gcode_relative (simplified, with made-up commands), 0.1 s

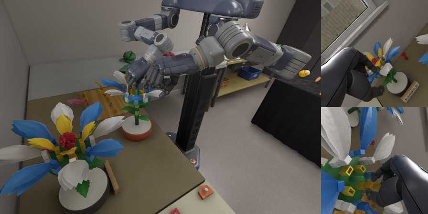R 462 92 277, 12 -41 -91, 95 30 -2, 10, tips 15 29 124, 15 65 125, 6 43 71, -10 40 62, -22 40 57. L 523 379 405, 31 -15 -94, -84 41 -35, 19, tips 15 -23 125, 15 -71 126, 7 -44 75, -10 -40 66, -21 -39 59. Base. Camera 737 711 625, -48 -67 -57, -84 53 9

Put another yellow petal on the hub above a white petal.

T1 G91 G1 X-0.1 Y0.8 Z1.2 A0.0 B0.0 C0.0 S10.2
T1 M100 (little) 0.5 -0.7 1.1
T2 G91 G1 X0.0 Y0.0 Z0.0 A0.0 B0.0 C0.0 S18.7
